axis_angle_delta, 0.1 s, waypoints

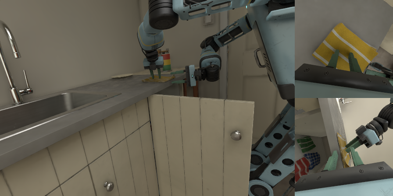R 483 -3 925, 97 24 -5, 4 2 100, 40. L 597 -11 935, 15 -45 -88, -95 -32 0, 31. Base. Camera 140 817 1064, 53 -81 -26, -85 -52 -12

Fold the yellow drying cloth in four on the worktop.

right position: -0.1 0.0 0.0; rotation: 0.21 0.95 0.21 0.4
left position: 0.0 0.0 -0.2; rotation: 0.36 0.52 -0.77 0.8
base: 0.0 0.0 0.0
